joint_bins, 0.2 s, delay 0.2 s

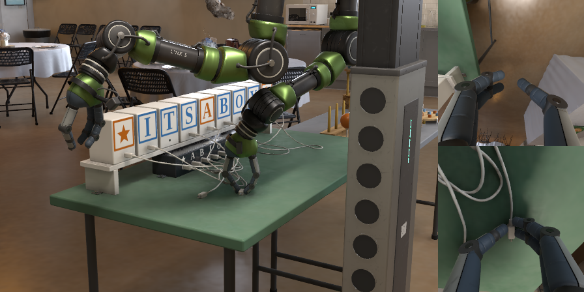R joints -73 -4 77 -35 -50 -110, 230 136 817, -6 6 -100, -92 -38 4, 7, tips 0 -13 145, 12 10 146, -12 12 147. L joints 51 1 105 -16 -67 -134, 380 590 1022, 26 0 -97, 0 100 -1, 21, tips 0 19 146, 12 -19 146, -12 -19 146. Torso joints 813. Base. Camera -579 1534 1328, 52 -82 -24, -85 -53 -1

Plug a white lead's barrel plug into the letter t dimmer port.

128 123 152 135 112 116 0 128 128 128 128 128 128 128 127 127 128 128 128 128 128 128 43 128 128 128 128 128 128 128 128 128 128 128 128 128
